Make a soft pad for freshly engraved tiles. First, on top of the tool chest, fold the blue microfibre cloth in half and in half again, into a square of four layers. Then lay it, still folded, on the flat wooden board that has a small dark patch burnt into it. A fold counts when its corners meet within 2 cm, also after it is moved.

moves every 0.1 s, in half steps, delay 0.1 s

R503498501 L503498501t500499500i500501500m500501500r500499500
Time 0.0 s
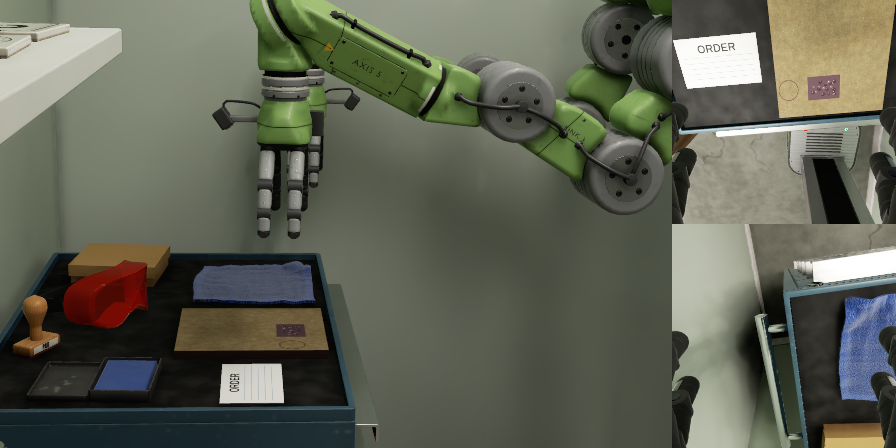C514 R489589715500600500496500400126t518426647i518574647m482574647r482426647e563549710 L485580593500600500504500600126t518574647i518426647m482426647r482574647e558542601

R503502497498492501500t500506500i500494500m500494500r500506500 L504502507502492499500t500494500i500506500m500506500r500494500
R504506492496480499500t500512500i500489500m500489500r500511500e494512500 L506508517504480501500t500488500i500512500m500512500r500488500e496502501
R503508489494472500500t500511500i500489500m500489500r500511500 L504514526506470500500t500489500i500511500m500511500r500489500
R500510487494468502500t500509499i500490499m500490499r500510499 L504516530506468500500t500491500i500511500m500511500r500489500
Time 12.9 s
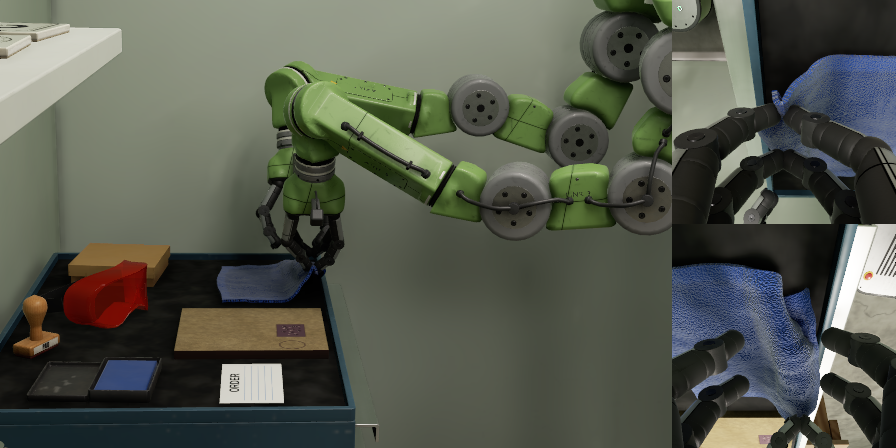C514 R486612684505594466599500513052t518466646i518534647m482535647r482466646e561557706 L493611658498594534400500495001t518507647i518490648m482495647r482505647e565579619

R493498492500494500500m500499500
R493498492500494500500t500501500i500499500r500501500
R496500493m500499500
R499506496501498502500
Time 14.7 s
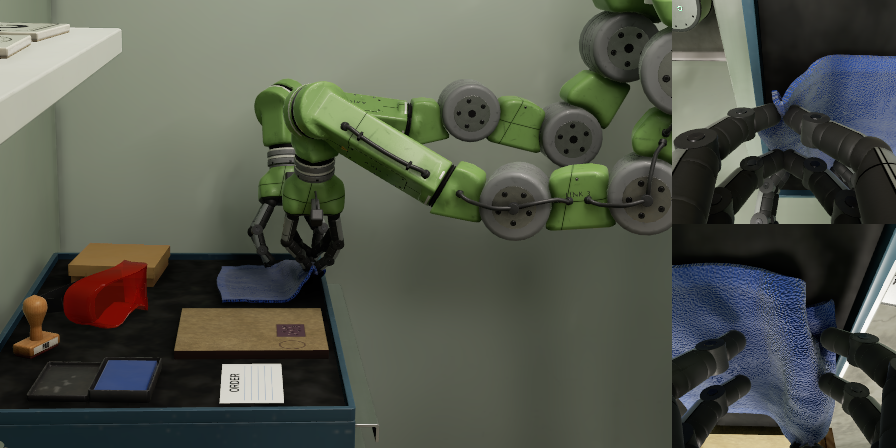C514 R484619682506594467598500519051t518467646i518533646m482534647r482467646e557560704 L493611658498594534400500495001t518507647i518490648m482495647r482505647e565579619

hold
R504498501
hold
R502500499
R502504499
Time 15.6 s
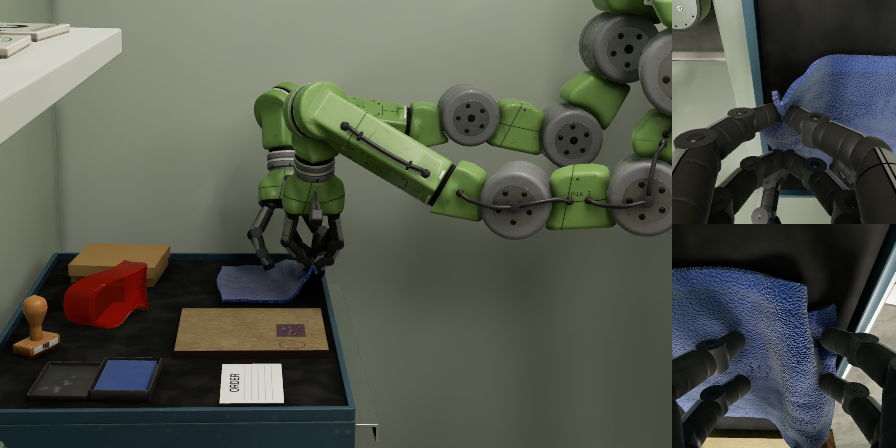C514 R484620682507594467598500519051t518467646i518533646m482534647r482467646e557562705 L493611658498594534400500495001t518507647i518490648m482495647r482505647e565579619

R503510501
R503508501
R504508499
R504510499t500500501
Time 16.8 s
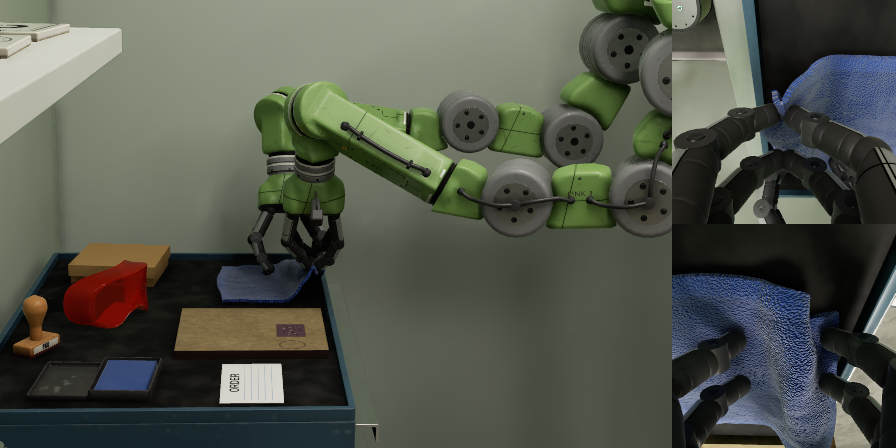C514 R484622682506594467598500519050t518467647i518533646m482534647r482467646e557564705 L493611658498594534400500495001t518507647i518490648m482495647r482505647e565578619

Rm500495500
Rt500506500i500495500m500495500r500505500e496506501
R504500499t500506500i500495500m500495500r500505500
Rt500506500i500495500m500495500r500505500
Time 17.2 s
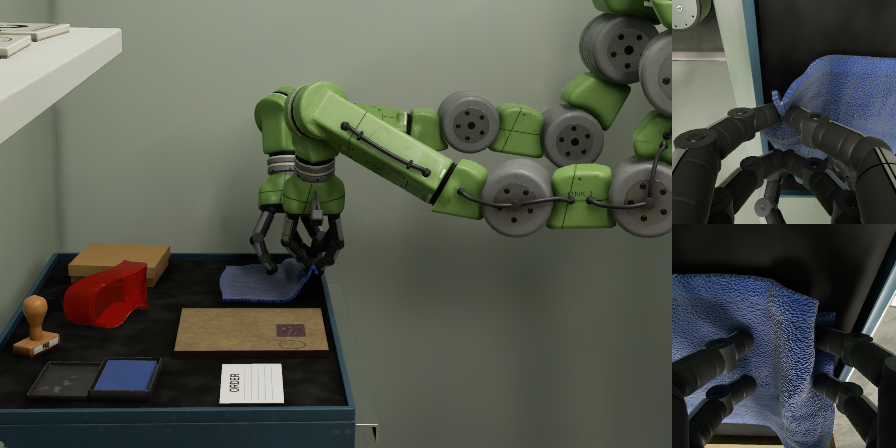C514 R484622682506594467598500519039t518473647i518529646m482528647r482471646e557565705 L493611658498594534400500495001t518507647i518490648m482495647r482505647e565578619

Rt500506500i500496500m500495500r500505500
Rt500506500i500495500m500495500r500505500
Rt500506500m500495500r500505500
Rt500506500i500495500m500495500r500505500
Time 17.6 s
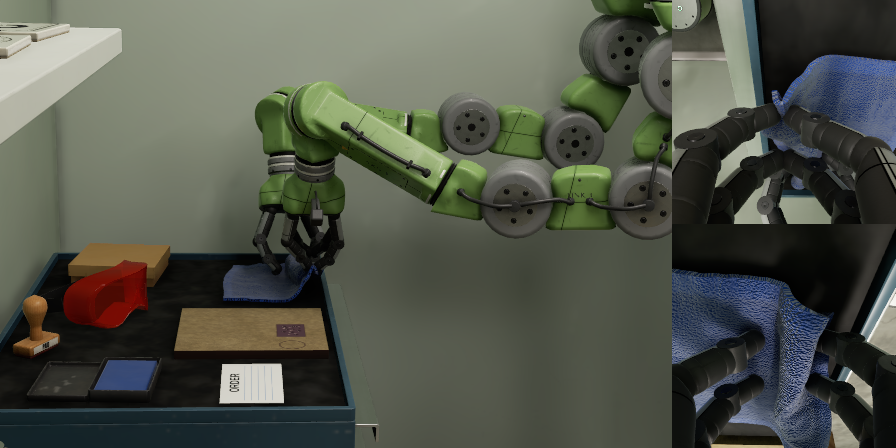C514 R484622682506594467598500519027t518481647i518524646m482522647r482478646e558565705 L493611658498594534400500495001t518507647i518490648m482495647r482505647e565578619

Rt500506500i500495500m500495500r500505500
Rt500506500i500495500m500495500r500505500
Rt500506500i500495500m500495500r500505500
Rt500506500i500495500m500495500r500505500
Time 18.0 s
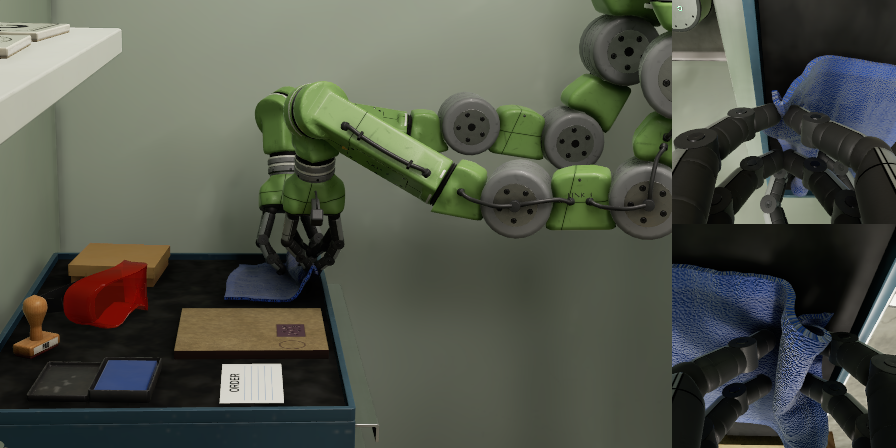C514 R484622682506594467598500519016t518488647i518520647m482517647r482483646e558565705 L493611658498594534400500495001t518507647i518490648m482495647r482505647e565578619

Rt500506500i500494500m500495500r500505500
Rt500506500i500494500m500495500r500505500
Rt500506500i500493499m500495500r500505500
Ri500498499m500494500r500505500
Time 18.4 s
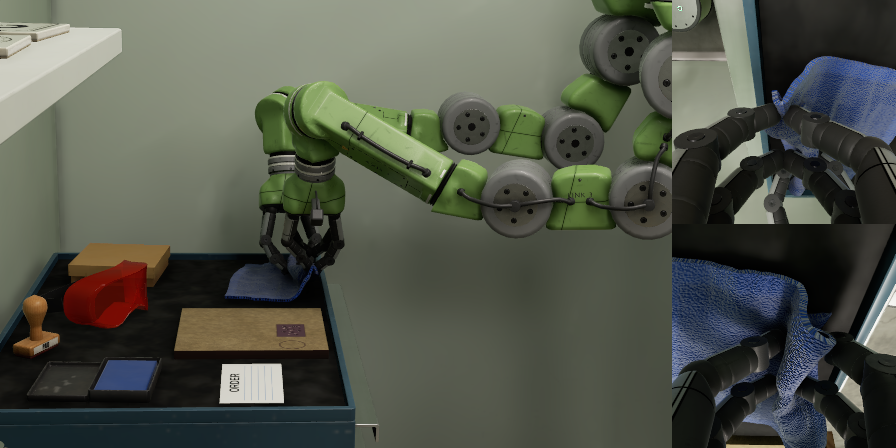C514 R484622682507594467598500518007t518495647i518518648m482511647r482489647e557565705 L493611658498594534400500495001t518507647i518490648m482495647r482505647e565578619

Rm500493499r500506500
Rm500492499r500507499
Rm500491499r500509499
Rt501508496i500487496m500486494r500513494
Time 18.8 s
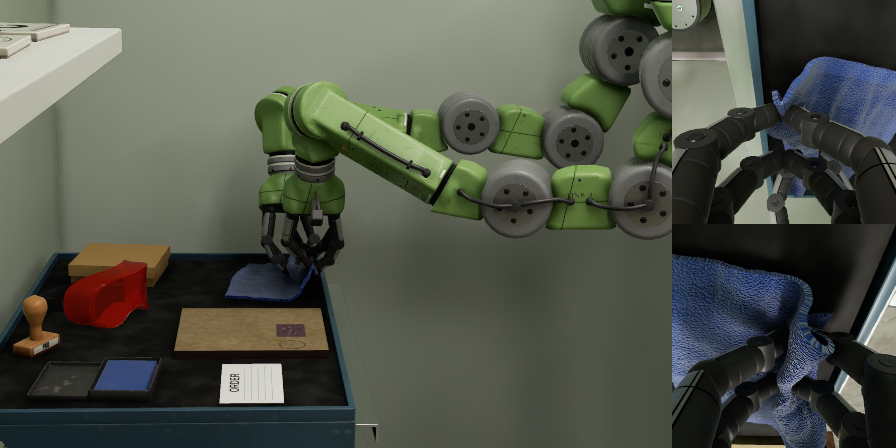C514 R484622682507594467598500519005t518498648i518519648m482510649r482490648e557565705 L493611658498594534400500495001t518507647i518490648m482495647r482505647e565578619

Rt501517490i500473488m500472484r500527484
Rt501525483i500461478m500461472r500539473
Rt500526483i500460478m500460472r500540473
R502500499t500525483i500461478
R504500499
R504500501
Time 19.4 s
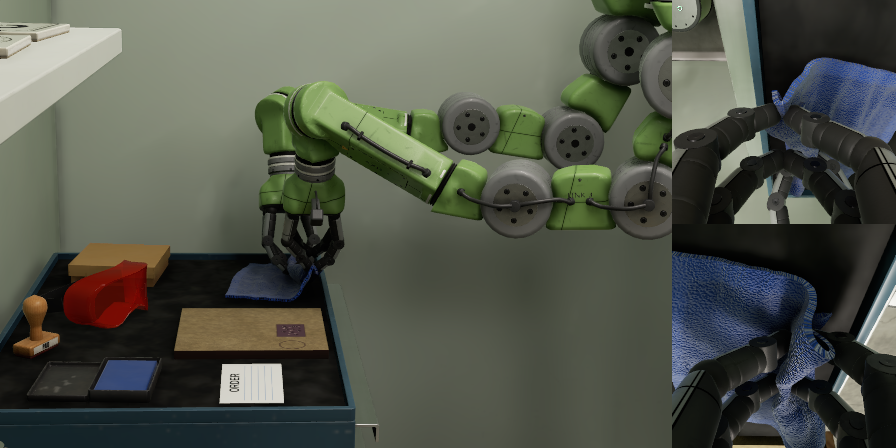C514 R484622682507594467598500519002t518500646i518518647m482508648r482491648e557565705 L493611658498594534400500495001t518507647i518490648m482495647r482505647e565578619

R504500501
R506500500
hold
R506500500
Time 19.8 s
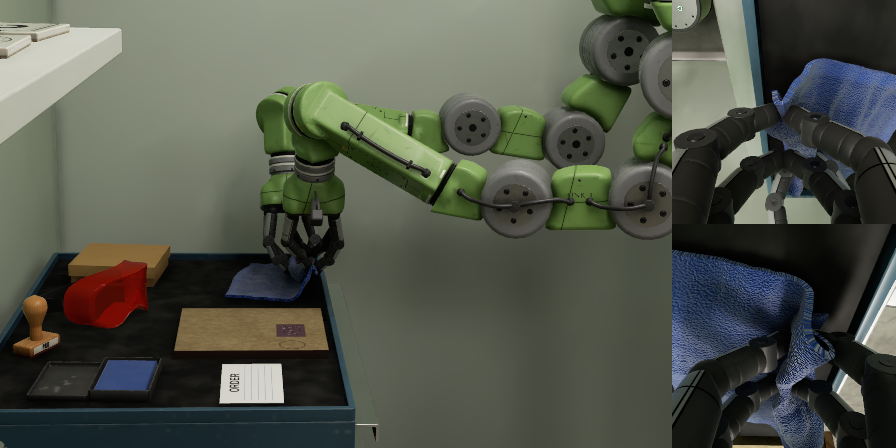C514 R485622682507594467598500519002t518500646i518518647m482508648r482491648e558565705 L493611658498594534400500495001t518507647i518490648m482495647r482505647e565578619

R506502500
R506502500
R506500500
R506500500
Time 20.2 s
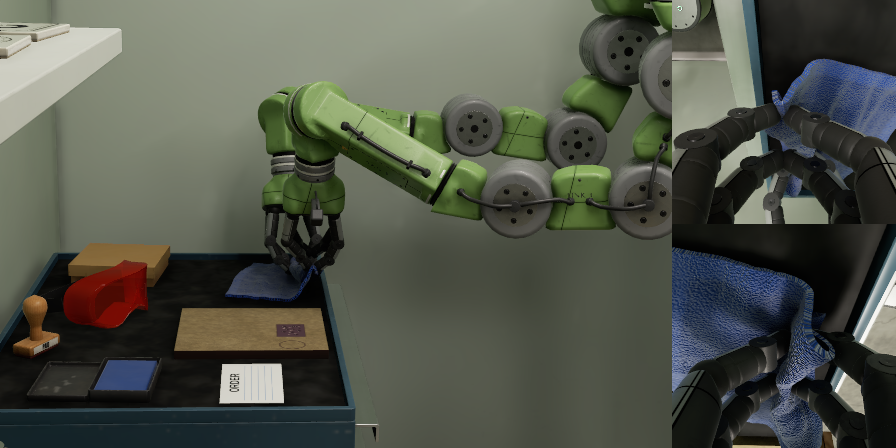C514 R485622683506594467598500519002t518500646i518518647m482508648r482491648e559566705 L493611658498594534400500495001t518507647i518490648m482495647r482505647e565578619

R506502500
hold
hold
hold
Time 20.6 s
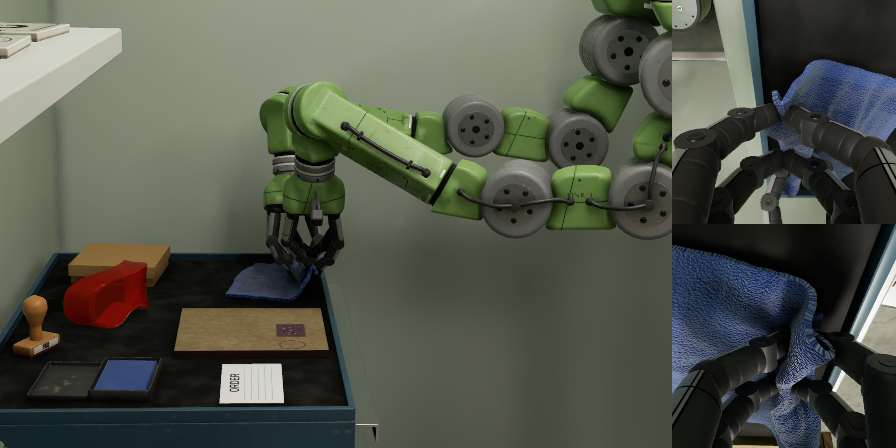C514 R486622683506594467598500519002t518500646i518518647m482508648r482491648e559566705 L493611658498594534400500495001t518507647i518490648m482495647r482505647e565578619

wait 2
R506500500
R507494502
R508488504
R508484504
R508484504
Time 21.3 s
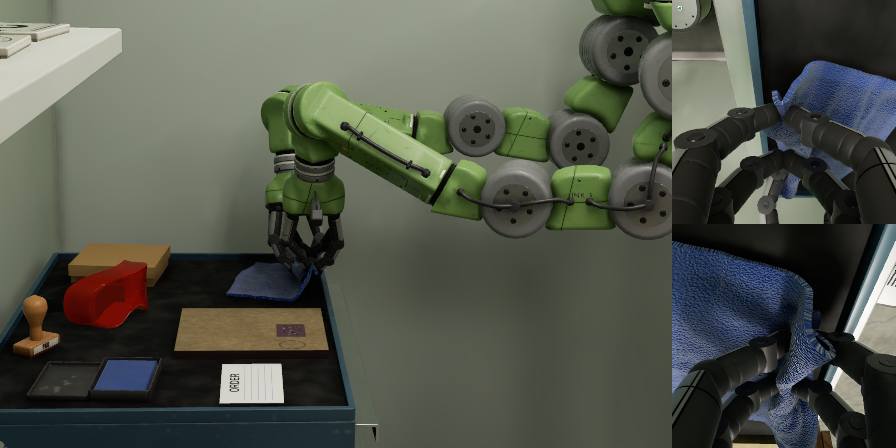C514 R487621683507594467598500519002t518500646i518518647m482508648r482491648e560566705 L493611658498594534400500495001t518507647i518490648m482495647r482505647e565578619

R507490502
hold
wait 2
R505498503 L503498501
R508496506 L503498503
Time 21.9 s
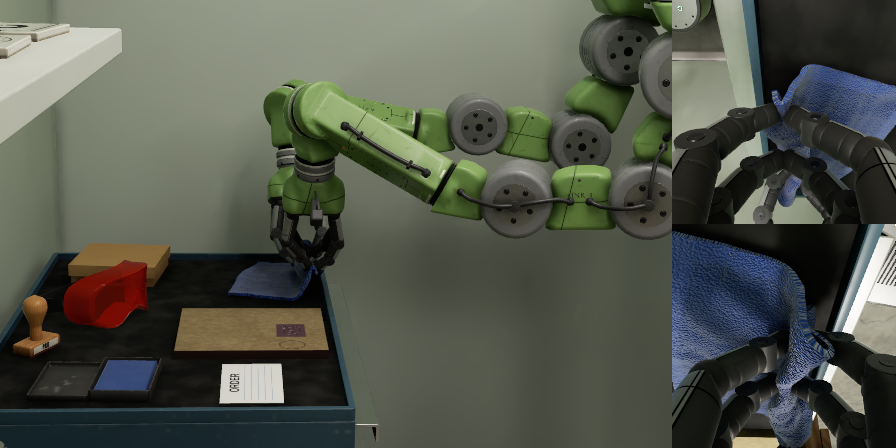C514 R487619684506594467598500519002t518500646i518518647m482508648r482491648e561565705 L493611658498594534400500495001t518507647i518490648m482495647r482505647e565578619

R509494508e499508504 L503498503e496498501
R509492508 L504498505
R509494508 L504498505
R509494508 L502498506
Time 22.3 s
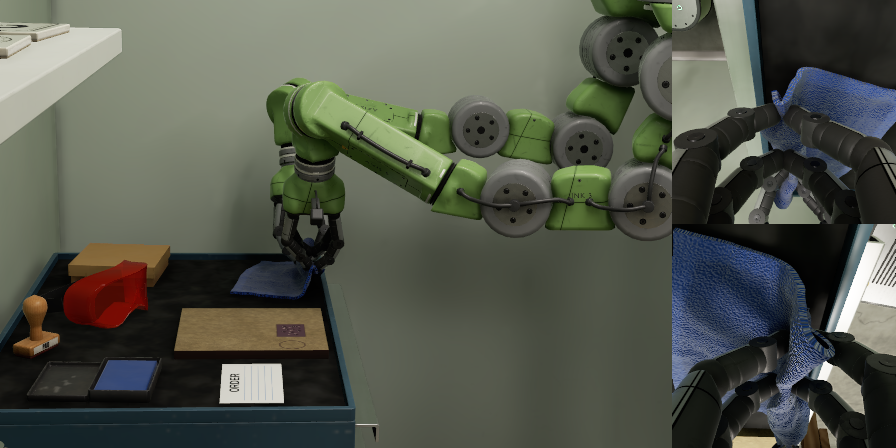C514 R489619685506594467598500519002t518500646i518518647m482508648r482491648e562566706 L493611659498594534400500495001t518507647i518490648m482495647r482505647e565578620

R509494508 L502500506
R509494508 L504500505
R508492506 L504498505
R508492506 L502498506
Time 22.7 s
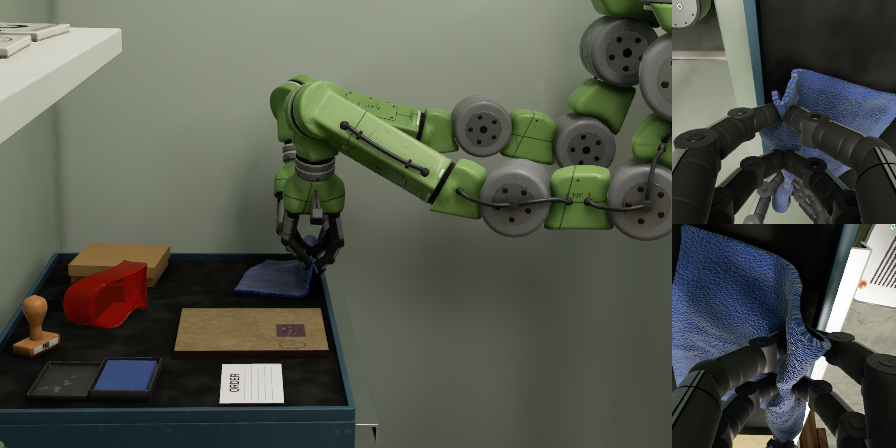C514 R490617687506594467598500519002t518500646i518518647m482508648r482491648e563566707 L493611660498594534400500495001t518507647i518490648m482495647r482505647e565578620

R509490508 L502498506
R509490508 L504498505
R508488506 L504498505
R508486506 L504500505
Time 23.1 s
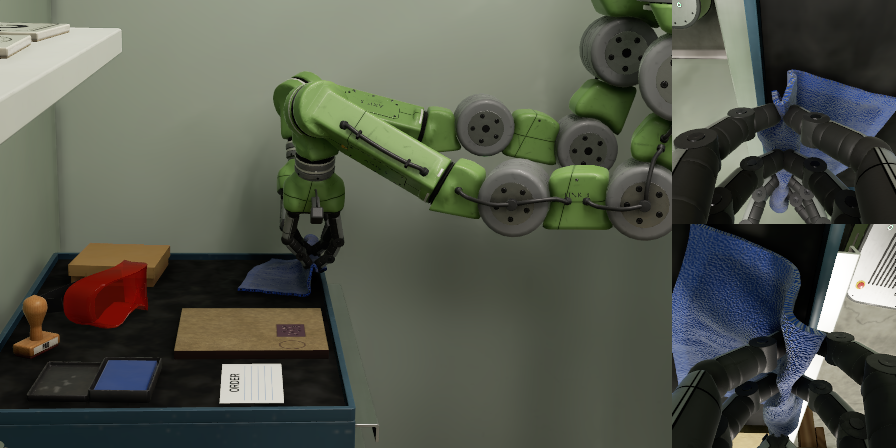C514 R491616688506594467598500519001t518500646i518518647m482508648r482491648e565566707 L493611661498594534400500495001t518507647i518490648m482495647r482505647e565578621

R506486504 L504498505
R506484504 L504498505
R506482504500500500500 L504498505
R506480504 L504496505
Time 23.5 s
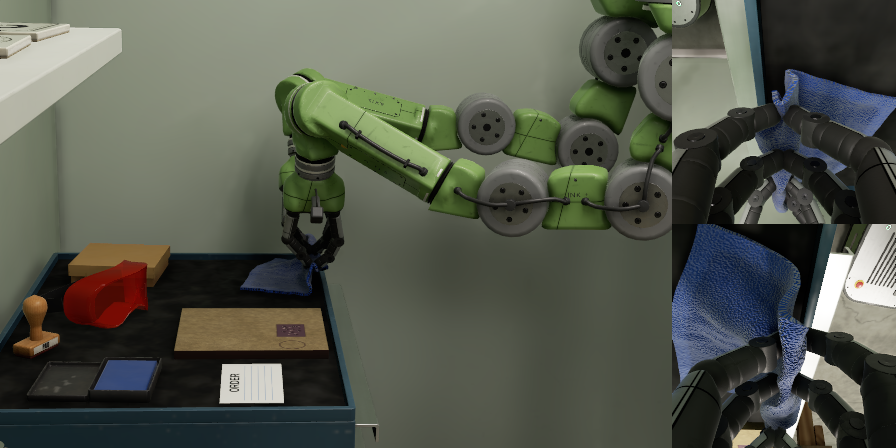C514 R492615689507594466598500519002t518500646i518517647m482508648r482491648e565565708 L493612663498594534400500495001t518507647i518490648m482495647r482505647e565578621

R505476503
R505474503 L505494503
R505472503 L507494502
R503468501 L507492502
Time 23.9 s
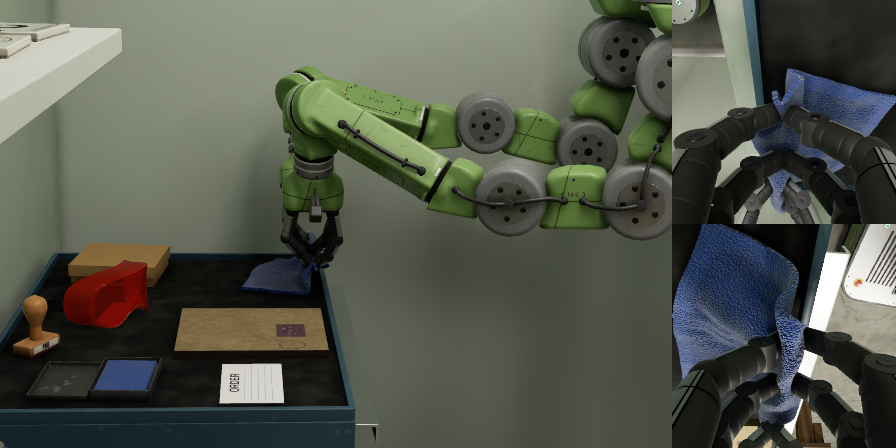C514 R492614689507594466598500519002t518499647i518517648m482508648r482491648e566565708 L493611663499594534400500495001t518507647i518490648m482495647r482505647e565578622

R503466501i500462477 L506492500
R502466499 L506490498
R502464499 L506490498
R502464499
